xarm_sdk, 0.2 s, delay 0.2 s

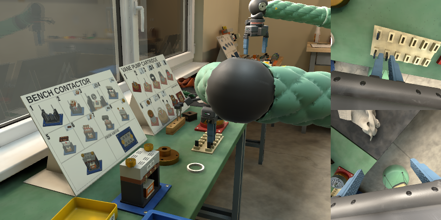R 756 -247 281, 0 0 -100, -32 -95 0, 110. L 615 334 44, 0 0 -100, 31 -95 0, 14. Camera 52 1209 474, 63 -71 -30, -75 -66 -1
right.set_servo_cartesian([756.1, -246.9, 280.8, -179.8, 0.2, -18.9])
right.set_gripper_position(850)
left.set_servo_cartesian([615.3, 334.2, 44.0, -179.8, 0.0, 17.8])
left.set_gripper_position(106)

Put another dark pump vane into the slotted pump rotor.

right.set_servo_cartesian([756.1, -246.9, 280.8, -179.8, 0.3, -18.9])
left.set_servo_cartesian([616.1, 332.7, 44.6, -179.8, 0.0, 17.8])
